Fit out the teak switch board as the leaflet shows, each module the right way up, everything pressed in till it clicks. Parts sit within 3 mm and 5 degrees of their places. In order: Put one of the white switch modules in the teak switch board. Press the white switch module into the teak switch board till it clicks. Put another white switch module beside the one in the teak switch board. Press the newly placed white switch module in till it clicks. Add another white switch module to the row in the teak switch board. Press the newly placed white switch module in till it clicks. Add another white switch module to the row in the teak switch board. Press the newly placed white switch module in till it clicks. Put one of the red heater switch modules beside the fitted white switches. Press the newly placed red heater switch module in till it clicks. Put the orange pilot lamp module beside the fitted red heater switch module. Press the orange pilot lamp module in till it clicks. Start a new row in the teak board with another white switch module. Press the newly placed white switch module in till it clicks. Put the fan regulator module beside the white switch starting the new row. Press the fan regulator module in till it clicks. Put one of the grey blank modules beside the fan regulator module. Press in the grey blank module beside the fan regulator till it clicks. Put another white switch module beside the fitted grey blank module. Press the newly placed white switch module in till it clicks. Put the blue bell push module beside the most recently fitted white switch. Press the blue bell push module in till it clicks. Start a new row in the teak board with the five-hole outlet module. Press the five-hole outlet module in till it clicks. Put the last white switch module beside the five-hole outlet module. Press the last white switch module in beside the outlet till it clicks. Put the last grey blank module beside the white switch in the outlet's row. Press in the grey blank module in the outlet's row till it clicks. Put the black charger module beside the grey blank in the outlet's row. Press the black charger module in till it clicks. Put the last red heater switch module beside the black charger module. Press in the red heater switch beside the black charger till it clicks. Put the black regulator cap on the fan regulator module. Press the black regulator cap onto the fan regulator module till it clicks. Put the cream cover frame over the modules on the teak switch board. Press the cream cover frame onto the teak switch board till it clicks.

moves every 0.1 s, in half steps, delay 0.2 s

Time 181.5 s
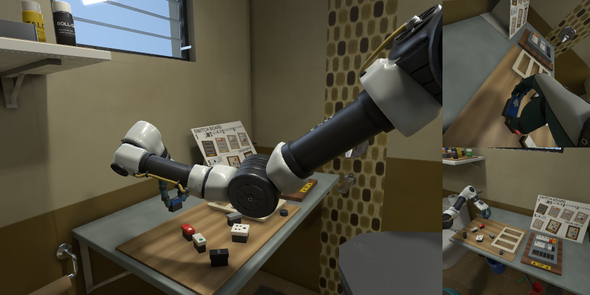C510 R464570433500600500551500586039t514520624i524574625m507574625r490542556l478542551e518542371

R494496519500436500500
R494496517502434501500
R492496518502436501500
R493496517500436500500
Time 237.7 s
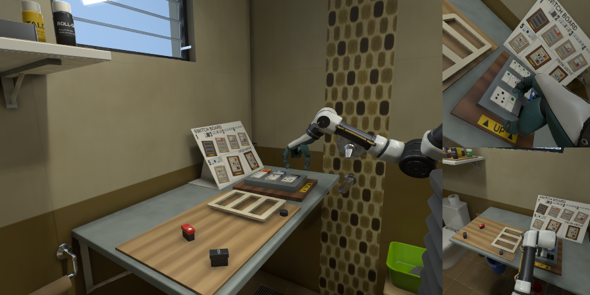C510 R571570504500600500416500554058t515510625i524583626m506584625r490540566l478540559e647554444

R441496435500496500500
R459498451
R477496474
hold
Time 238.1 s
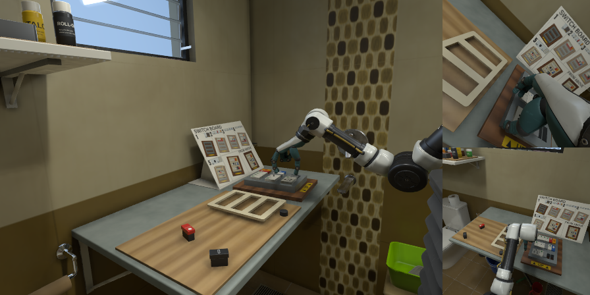C510 R559570491500600500414500551058t515510625i524583626m506584625r490540566l478540559e635558434

hold
hold
hold
hold
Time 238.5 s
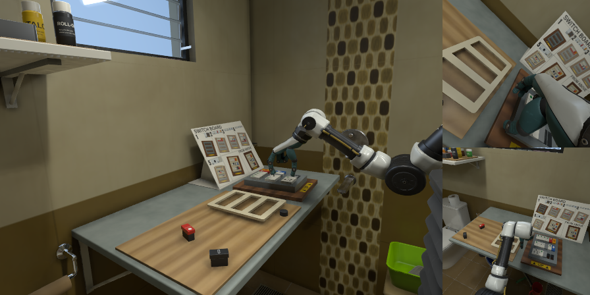C510 R556570488500600500414500551058t515510625i524583626m506584625r490540566l478540559e631558431

B499502507
R501496496 B498506519
B497510533
B495514546
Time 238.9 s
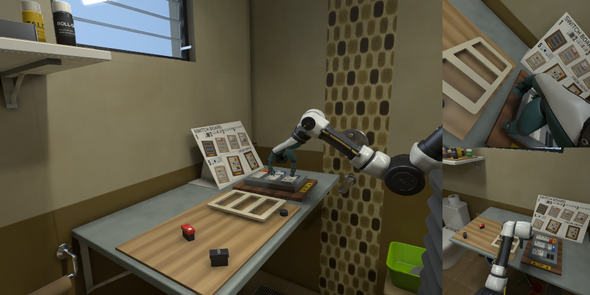C510 R555570487500600500413500550058t515510625i524583626m506584625r490540566l478540559e631558431

B493517557
B492519566
B492520572
B491522577
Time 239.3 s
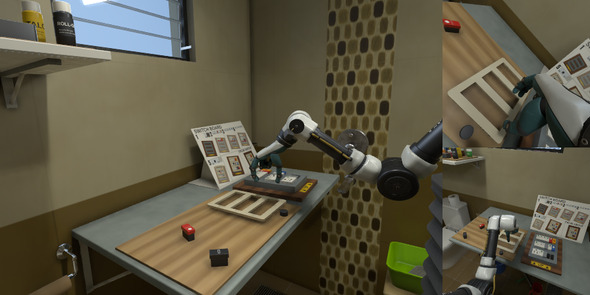C510 R532570462500600500406500535058t515510625i524583626m506584625r490540566l478540559e616558420

B491522577
B491522575
B492521570
B493519563
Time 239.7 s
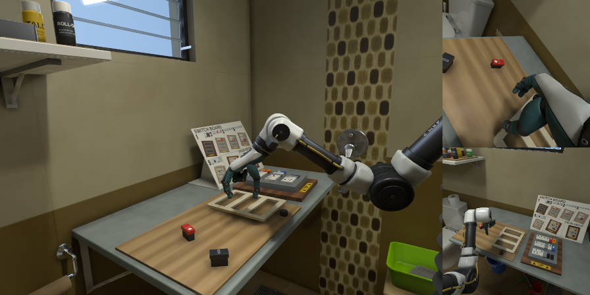C510 R511570431500600500401500515058t515510625i524583626m506584625r490540566l478540559e604558408

B494515553
B495512542
B497508529
B499505516
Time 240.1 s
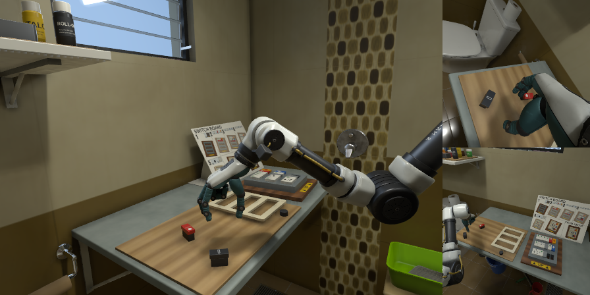C510 R498570397500600500400500496058t515510625i524583626m506584625r490540566l478540559e592558390

hold
hold
hold
hold
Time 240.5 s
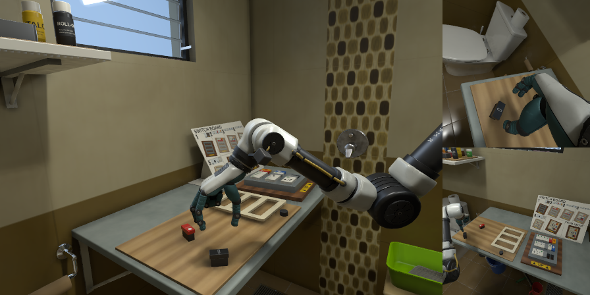C510 R496570391500600500400500494058t515510625i524583626m506584625r490540566l478540559e590558387

hold
R500518494
R499540491500502500500
R501552492
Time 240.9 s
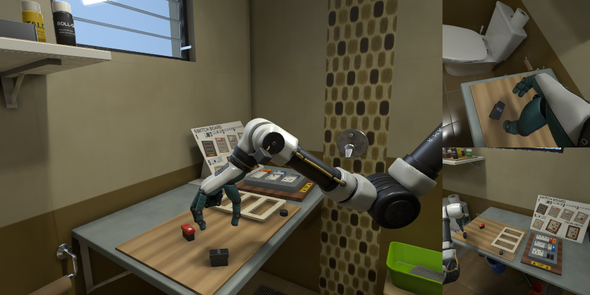C510 R496570392499600500400499494058t515510625i524583626m506584625r490540566l478540559e590558387

R500546494
R501540496
R503534499
R503528499
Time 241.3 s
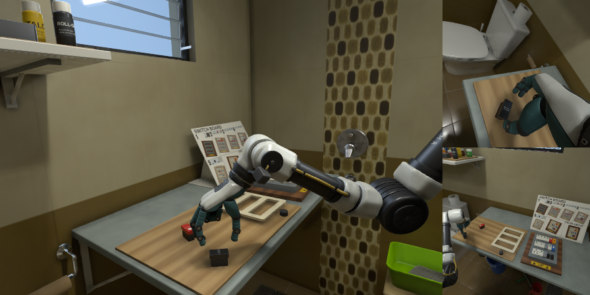C510 R496581390500600500400500494058t515510625i524583626m506584625r490540566l478540559e593561384

R501522498
R501520496
R503516499
R503508499
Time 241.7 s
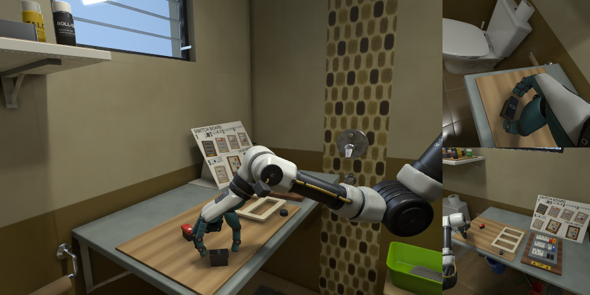C510 R496586390500600500400500494058t515510625i524583626m506584625r490540566l478540559e595561384

hold
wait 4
R501496496
hold
hold
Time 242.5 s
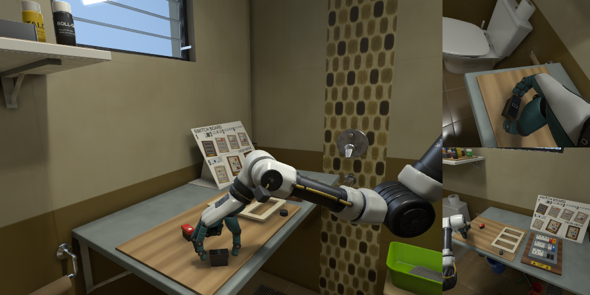C510 R496588390500600500400500494058t515510625i524583626m506584625r490540566l478540559e595562384

hold
R502496501t500511500i500489500m500488500
hold
Rt500511500i500489500m500489500
Rt500500499i500498499m500499499
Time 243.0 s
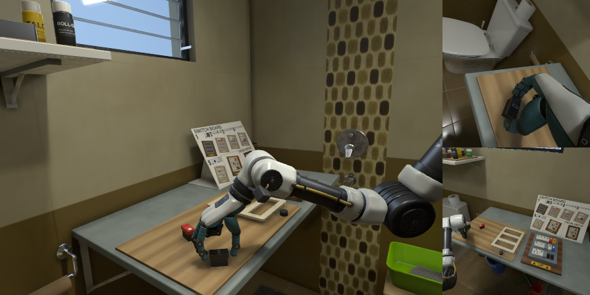C510 R495588390500600500400500494046t515516625i524577626m506577626r490540566l478540559e595562384

Rt501509498i499495498m500496498r500500499
Rt501520496i499491498m500492497r500500497l501500498
Rt502526494i499488498m500489497
R503494499r500500497l501501497
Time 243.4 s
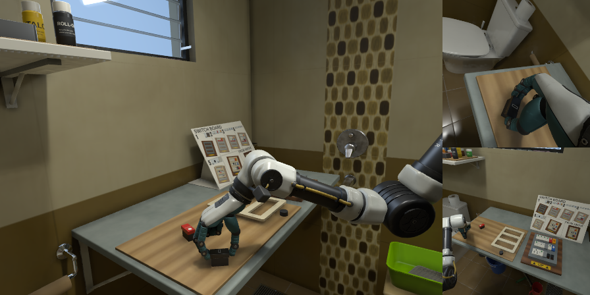C510 R495588390500600500400500494041t515517624i524573625m506574625r490540565l478540559e595562384

R503474499t502525494i499486497m499488497r500500497
R501448498l501500498
R499418502r500500497l500500498
R495408509
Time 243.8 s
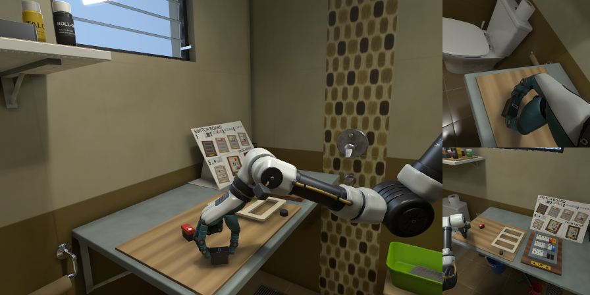C510 R496585391500600500400500495039t515519624i524573625m506573625r490540561l479540556e595562384

R479426539500498500500i498487497r500501497l500500498
R463456570500494500500
R453482594500492500500r500501498l500501498
R450490595500494500500
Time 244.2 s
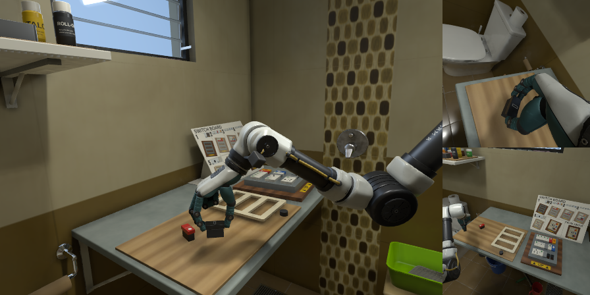C510 R491570398500600500400500493039t515519624i524573625m506573625r490541558l479540553e587555391

R460494579500496500500
R469496557501496503500r499501499l500501499
R484496530
hold
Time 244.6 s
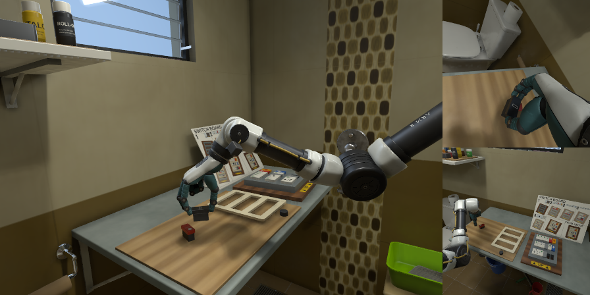C510 R482570414500600500401500489039t515519624i523573625m506573625r490542557l478542551e580545400

R503494499500500500500
hold
hold
B500499498
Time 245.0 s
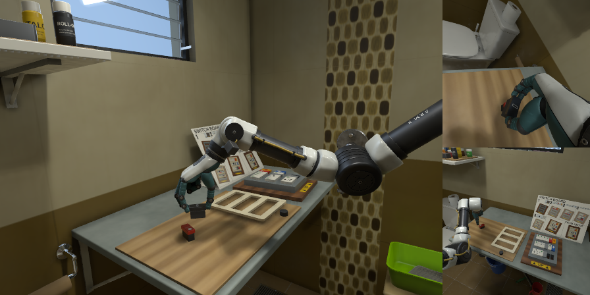C510 R482569416500600500401500488039t515519624i523573625m506573625r490542556l478542551e579544401

B501497489
B502494477
B503491464
B504488453
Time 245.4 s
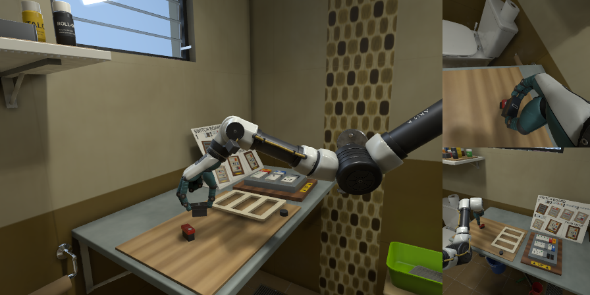C510 R484569422500600500400500492039t515519624i523573625m506573625r490542556l478542551e581544404

B505486443
B506484435
B506482428
B506480424
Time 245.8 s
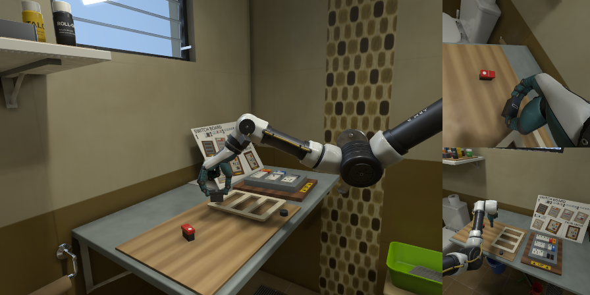C510 R497570447500600500400500505039t515519624i523573625m506573625r490542556l478542551e589544414

B506479421
B507480420
B506481422
B506482428
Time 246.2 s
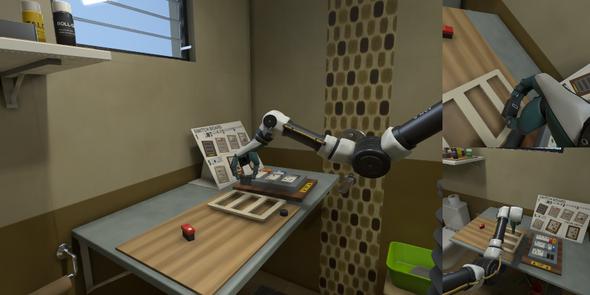C510 R525570485500600500404500527039t515519624i523573625m506573625r490542556l478542551e607544431

B506483434
R501496496 B505484440
B504487449
B503490460
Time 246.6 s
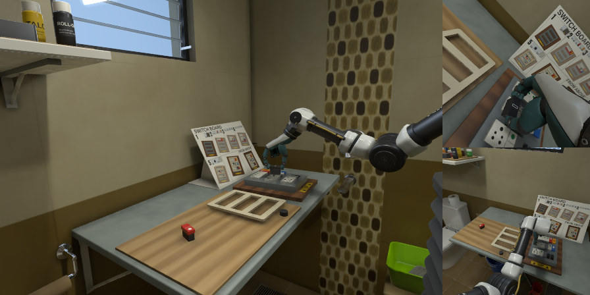C510 R561570515500600500413500548039t515519624i523573625m506573625r490542556l478542551e632544446

B503493473
B502496485
hold
hold
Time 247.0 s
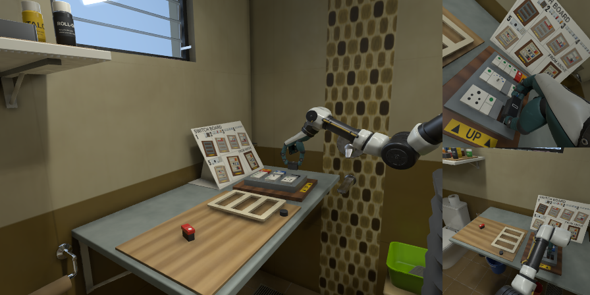C510 R577570525500600500417500556039t515519624i523573625m506573625r490542556l478542551e641544449

hold
hold
hold
R503516499
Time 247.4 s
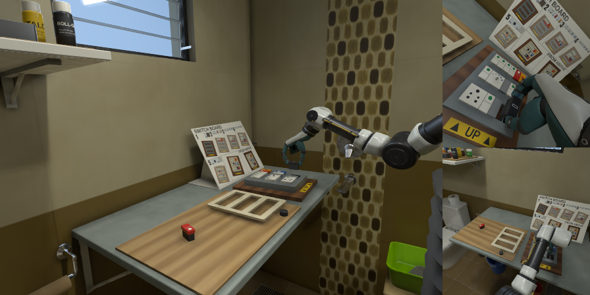C510 R577570524500600500417500556039t515519624i523573625m506573625r490542556l478542551e641544449

R503536499
R501542498
R501530498
R501514496
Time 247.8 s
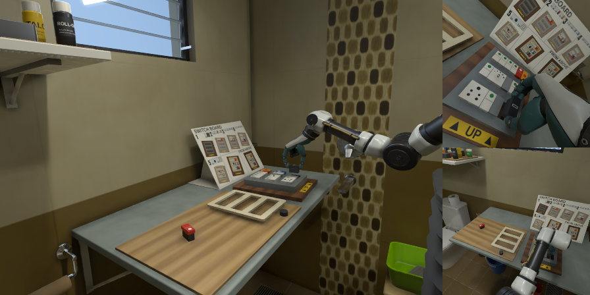C510 R577576525500600500417500556039t515519624i523573625m506573625r490542556l478542551e641545448

hold
hold
hold
hold
R501496498
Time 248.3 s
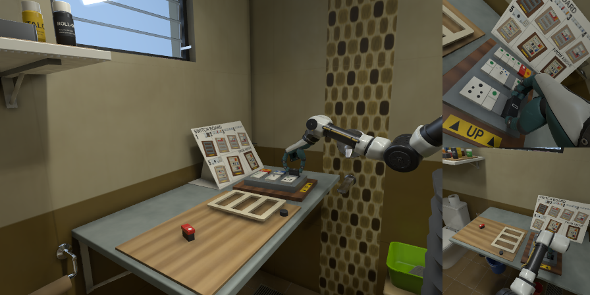C510 R577578525500600500417500556039t515519624i523573625m506573625r490542556l478542551e642546448

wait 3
R501496498500498500500
R501502498
R501508498
R501516496
R501518496
R501518496500500500500
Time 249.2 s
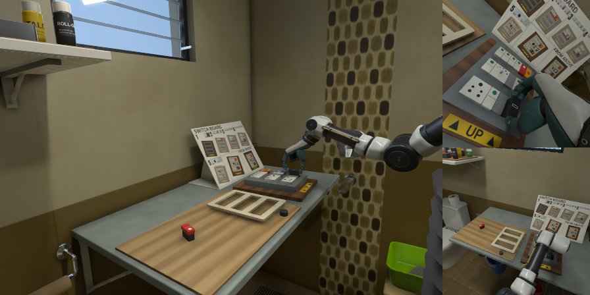C510 R577579525500600500417500555039t515518624i523573625m506573625r490542556l478542551e642546448

hold
hold
R501500498
hold
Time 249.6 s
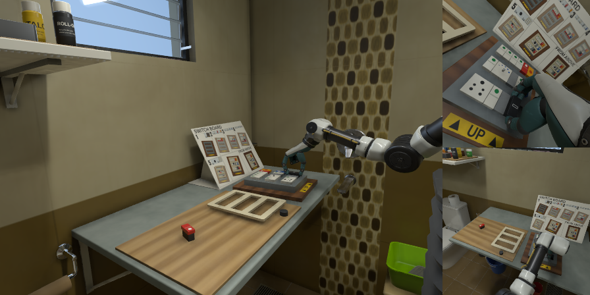C510 R577582525499600500417500555039t515519624i523573625m506573625r490542556l478542551e642547447

Rt500513498i500494499m500494498
R501496498t500499500i500499500m500499500
Rt500498500i500502500m500502500
Rt500496500i500504500m500504500
R501486496t500492500i500510500m500510500r500499502l500499501
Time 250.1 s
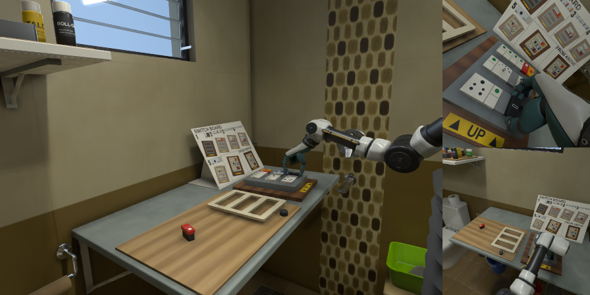C510 R577582525499600500417500555041t515517624i524573625m506573625r490542556l478542551e642547447

R501466496t500493500r501497503l501498505
R515460492t500497500i500505500m500505500r500499506l500499503
R539470483r500500504l501499505
R551490479r500499503l501499504
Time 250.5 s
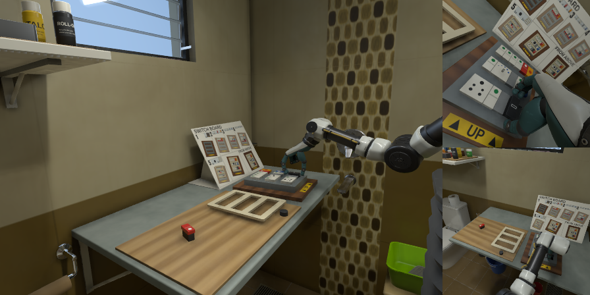C510 R577578525499600500417500555058t515509625i524583625m506583625r490540559l478540554e643546448

R542498482r500500502
R525506487r500500502
R511512493r500500502l500500501
R501518496r500500502
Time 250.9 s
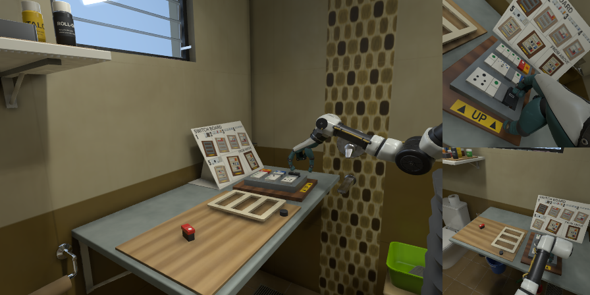C510 R585577522499600500417499555058t515510624i524583625m506583625r490539563l479539558e652549448

R499520497l500500501
R501524498r500501501
R503530497
R503536497
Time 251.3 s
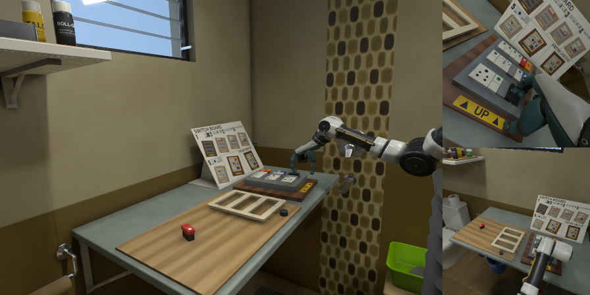C510 R586579522499600501417498555058t515510624i524582625m506583625r490540565l478539559e654550447

R503540497i499502501
R503532499
Ri499504501
hold
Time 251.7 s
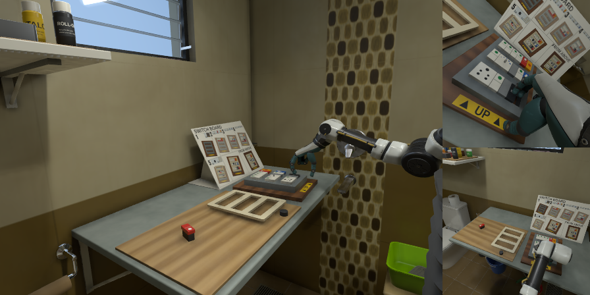C510 R586581522496600502417496555057t515510624i524580625m506583625r490540566l478539560e654550446

Ri500505501
Ri500506501
R503528497
R503508497i499507501
R502482494i499507501
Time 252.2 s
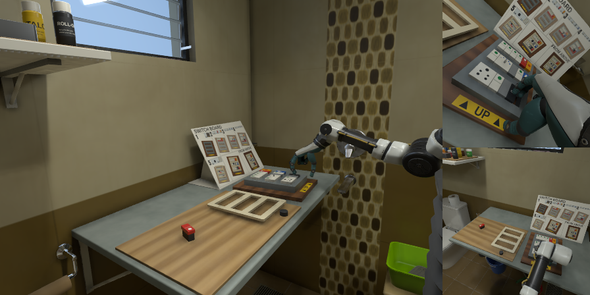C510 R586581522495600502417495555057t515510624i524581625m506583625r490540566l478539560e655550447

R497448491496496492500i499506501
R487422481499486496500i500501500
R473434453501468498500i501497500
R458466428502450501500i501496499
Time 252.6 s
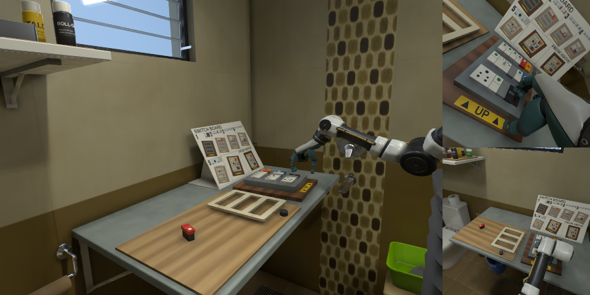C510 R585574521499600500414499552060t515510624i523588626m506583625r490540566l478539560e654548449

R450488414501438503500
R450496414501436504500
R449498416499436504500
R451498417499438504500
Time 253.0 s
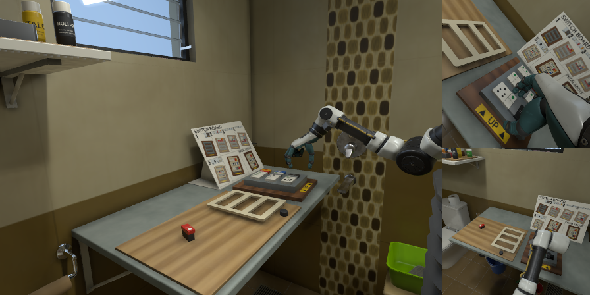C510 R578569508498600501402498522058t515510624i524584625m506583625r490540566l478539560e651549448

R459496432499450504500
R470496448499462502500
R484496472499480502500
hold
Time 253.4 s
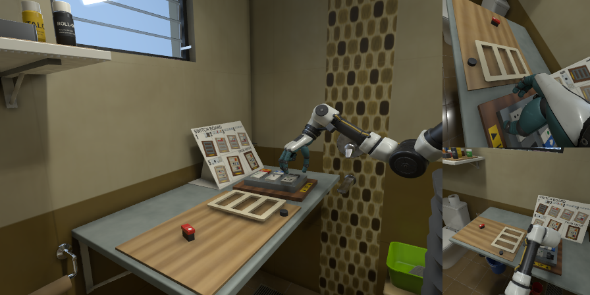C510 R568570492496600499402496480058t515510624i524584625m506583625r490540566l478539560e643550444

hold
hold
hold
hold
